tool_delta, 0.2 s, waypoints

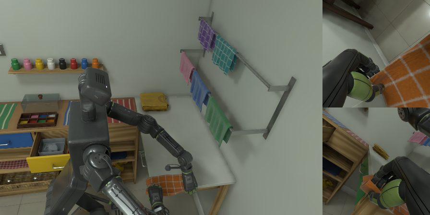R 51 1192 768, -11 81 58, -15 -59 79, 14, tips 15 33 125, 21 61 126, 4 61 125, -12 61 122, -28 64 109. L 261 1188 809, 14 93 34, -25 -30 92, 13, tips 15 -33 124, 21 -61 125, 4 -61 125, -13 -61 122, -27 -64 110. Base. Camera 1383, 6 60 79, 100 -10 0

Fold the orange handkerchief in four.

R500498498500500500505t500498500i500502500m500501500r500502500l500501500 L499499497500500500506t500502500i500498500m500498500r500498500l500498500 B500500500
